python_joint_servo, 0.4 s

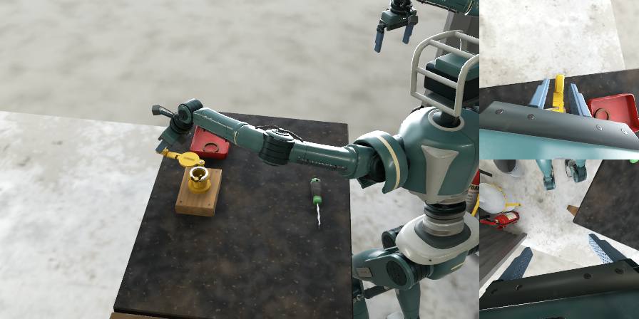R joints 152 20 -120 80 -35 100 -132, 402 -108 1215, 0 0 -100, 0 100 0, 110. L joints -33 116 15 60 -69 53 18, 508 687 1005, 44 29 -85, 57 -82 1, 38. Torso joints 324. Base. Camera -790 1152 2204, 64 -37 -68, -48 -88 2
right.servo_j([2.652, 0.349, -2.102, 1.391, -0.604, 1.741, -2.299])
right.gripper.move(0.110)
left.servo_j([-0.577, 2.025, 0.255, 1.056, -1.212, 0.921, 0.312])
left.gripper.move(0.038)
torso.move(0.324)
base.move(0.000, 0.000, 0.000)

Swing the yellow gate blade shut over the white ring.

left.servo_j([-0.661, 2.055, 0.207, 1.091, -1.279, 0.766, 0.523])
left.gripper.move(0.000)
